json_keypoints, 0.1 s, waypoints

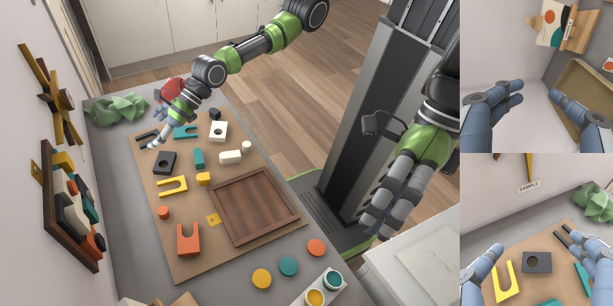R 653 -157 959, 63 -38 -68, -45 -89 9, 94, tips 0 -56 146, 12 55 147, -12 55 147. L 459 397 1198, 78 36 -51, -46 -21 -86, 36, tips 0 27 145, 12 -26 147, -12 -26 147. Base. Camera 700 478 1542, -27 -60 -76, -91 42 -1
{"right": {"points": [578.1, -112.1, 1040.9, 678.5, -106.6, 954.1, 627.7, -208.3, 963.9], "thumb": [0.0, -56.2, 145.8], "index": [11.5, 55.0, 146.9], "middle": [-11.5, 55.0, 146.9]}, "left": {"points": [365.3, 353.3, 1259.1, 446.5, 390.8, 1174.4, 472.1, 402.6, 1222.5], "thumb": [0.0, 26.7, 145.2], "index": [11.5, -26.1, 146.6], "middle": [-11.5, -26.1, 146.6]}, "base": [0.0, 0.0, 0.000]}

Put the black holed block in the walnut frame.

{"right": {"points": [578.5, -113.0, 1006.7, 679.0, -107.1, 919.9, 628.4, -209.3, 929.8], "thumb": [0.0, -56.3, 145.3], "index": [11.5, 55.4, 146.8], "middle": [-11.5, 55.4, 146.8]}, "left": {"points": [365.3, 354.3, 1225.1, 446.8, 391.4, 1140.4, 472.5, 403.0, 1188.7], "thumb": [0.0, 27.0, 145.2], "index": [11.5, -26.2, 146.2], "middle": [-11.5, -26.2, 146.2]}, "base": [-0.3, -0.5, 0.000]}
